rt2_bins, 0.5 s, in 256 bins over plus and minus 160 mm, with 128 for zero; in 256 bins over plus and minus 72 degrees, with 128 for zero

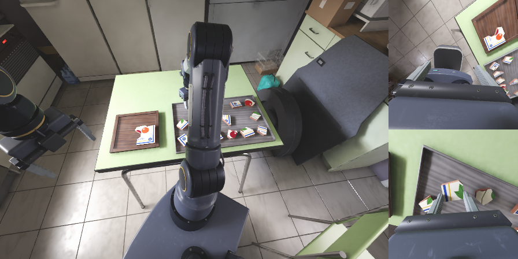R 312 -566 70, 0 0 -100, -43 -90 0, 49. L 373 -59 318, 0 0 -100, 0 -100 0, 110. Base. Head -60 55. Camera 7 -64 686, 28 -49 -82, -87 -49 0

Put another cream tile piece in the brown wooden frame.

0 164 169 129 128 128 206 167 128 128 128 128 128 128 0 128 128 128 128 128
